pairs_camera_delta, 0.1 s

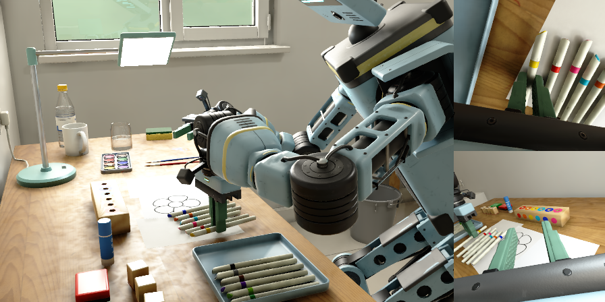R -118 -44 1290, -49 31 -81, -87 -12 48, 36. L -18 156 996, 2 95 30, -53 -24 81, 10. Base. Camera 461, -1 -96 -29

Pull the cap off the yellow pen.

R: position x=+0 y=+0 z=+0 | L: position x=-4 y=-22 z=+0 rotation rx=+2.5 ry=-3.8 rz=-1.2 grip=-10 | base forward=+0 left=+0 turn_left=+0.0
